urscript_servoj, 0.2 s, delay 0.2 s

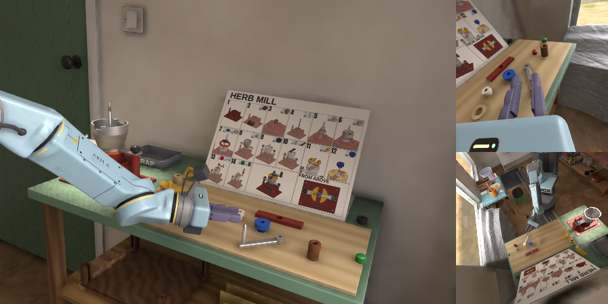R joints -22 59 2 76 -148 54 -48, 823 211 83, 98 -16 -15, -16 -99 1, 18. Torso joints 362. Base. Camera 599 -419 429, 29 91 -30, 96 -28 7
servoj([-0.3753, 1.0244, 0.0418, 1.3273, -2.5778, 0.9475, -0.8386])
rq_move(193)
set_torso([0.362])
set_base([0.000, 0.000, 0.0000])

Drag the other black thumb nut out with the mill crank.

servoj([-0.3486, 1.1041, 0.0652, 1.2415, -2.6095, 0.9332, -0.8377])
